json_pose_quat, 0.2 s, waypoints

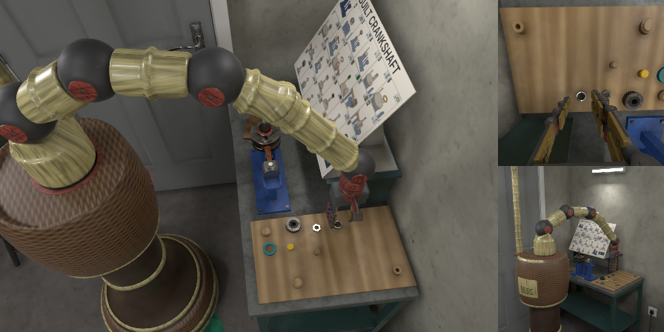R 688 -319 72, -1 1 -100, -96 28 1, 45. Base. Camera 302 -709 1096, 17 55 -82, 92 -39 -7
{"arm": {"position": [0.688, -0.319, 0.072], "rotation": [0.002, 0.599, -0.801, -0.007], "gripper": 0.045}, "base": [0.000, 0.000, 0.000]}

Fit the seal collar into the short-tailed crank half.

{"arm": {"position": [0.688, -0.318, 0.070], "rotation": [0.001, 0.599, -0.801, -0.004]}}
